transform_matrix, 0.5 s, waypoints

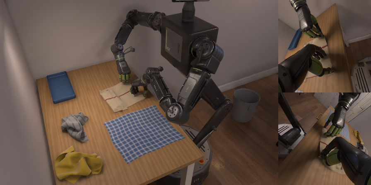R 287 -245 817, 0 1 -100, 2 100 1, 0, tips 14 36 123, 21 46 124, 6 47 125, -13 47 121, -27 49 109. L 258 -96 803, 0 0 -100, -41 91 0, 46, tips 15 -17 125, 21 -77 125, 4 -77 125, -13 -78 122, -28 -80 109. Base. Camera 716 948 1672, -31 -73 -60, -91 42 -4
right matrix: -1.000 0.016 0.003 0.287 0.016 1.000 0.014 -0.245 -0.003 0.014 -1.000 0.817; gripper: 0.000; thumb: 0.014 0.036 0.123; index: 0.021 0.046 0.124; middle: 0.006 0.047 0.125; ring: -0.013 0.047 0.121; little: -0.027 0.049 0.109
left matrix: -0.914 -0.406 0.002 0.258 -0.406 0.914 -0.004 -0.096 0.000 -0.005 -1.000 0.803; gripper: 0.046; thumb: 0.015 -0.017 0.125; index: 0.021 -0.077 0.125; middle: 0.004 -0.077 0.125; ring: -0.013 -0.078 0.122; little: -0.028 -0.080 0.109
base: 0.000 0.000 0.000

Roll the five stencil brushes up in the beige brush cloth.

right matrix: -1.000 0.016 0.004 0.287 0.016 1.000 0.014 -0.244 -0.004 0.014 -1.000 0.817; thumb: 0.019 0.066 0.109; index: 0.019 0.029 0.116; middle: 0.005 0.037 0.119; ring: -0.013 0.048 0.121
left matrix: -0.914 -0.406 0.002 0.258 -0.406 0.914 -0.006 -0.097 0.000 -0.006 -1.000 0.797; gripper: 0.045; thumb: 0.015 -0.016 0.125; index: 0.022 -0.077 0.126; middle: 0.004 -0.078 0.126; little: -0.028 -0.079 0.109
